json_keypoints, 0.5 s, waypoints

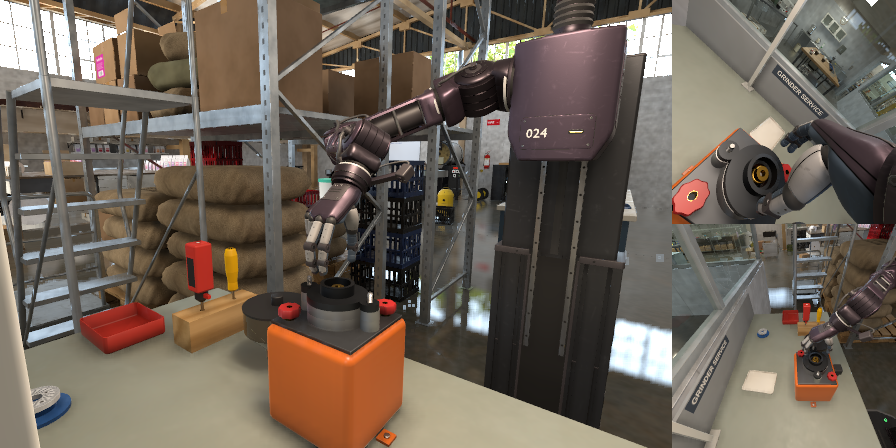R 493 -221 255, 1 0 -100, 100 1 1, 66, tips 13 0 104, 20 79 105, 5 79 105, -8 34 56, -18 33 50. Base. Camera 907 103 409, -77 -61 -18, -62 79 0
{"arm": {"points": [492.4, -220.9, 375.4, 450.1, -221.0, 255.1, 536.4, -220.2, 255.7], "thumb": [12.5, -0.3, 104.4], "index": [19.7, 78.6, 105.2], "middle": [5.1, 78.6, 105.3], "ring": [-8.1, 33.6, 56.0], "little": [-17.6, 33.1, 49.7]}, "base": [0.0, 0.0, 0.000]}

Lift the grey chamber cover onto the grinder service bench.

{"arm": {"points": [492.5, -220.1, 338.3, 448.3, -220.6, 218.7, 534.7, -219.7, 218.0], "thumb": [12.6, -0.2, 104.5], "index": [19.7, 79.0, 104.8], "middle": [5.0, 78.8, 105.3], "ring": [-8.1, 33.6, 55.9], "little": [-17.4, 33.1, 49.8]}, "base": [-0.1, 0.1, 0.000]}
